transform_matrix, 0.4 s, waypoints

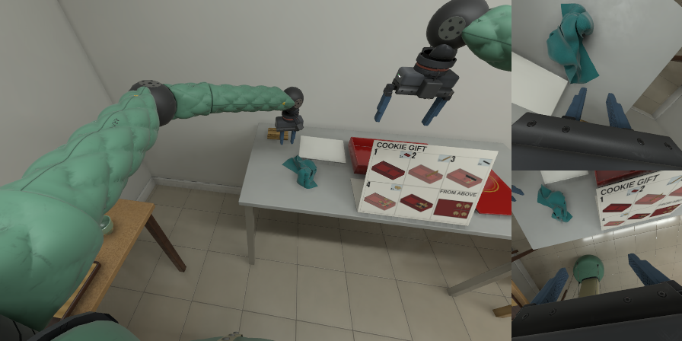R 686 -302 1254, 0 0 -100, 0 -100 0, 110. L 927 -16 955, 0 0 -100, -26 97 -1, 37. Base. Head 9 46. Camera 147 8 1565, 68 11 -72, 15 -99 0
right matrix: 1.000 -0.003 -0.005 0.686 -0.003 -1.000 0.000 -0.302 -0.005 0.000 -1.000 1.254; gripper: 0.110
left matrix: -0.967 -0.255 0.004 0.927 -0.255 0.967 -0.004 -0.016 -0.003 -0.005 -1.000 0.955; gripper: 0.037
base: 0.000 0.000 0.000
head: 0.149 0.798

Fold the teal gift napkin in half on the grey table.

right matrix: 1.000 -0.003 -0.005 0.686 -0.003 -1.000 -0.001 -0.302 -0.005 0.001 -1.000 1.254
left matrix: -0.974 -0.228 0.010 0.930 -0.228 0.973 -0.022 -0.020 -0.004 -0.023 -1.000 0.815
head: 0.148 0.798
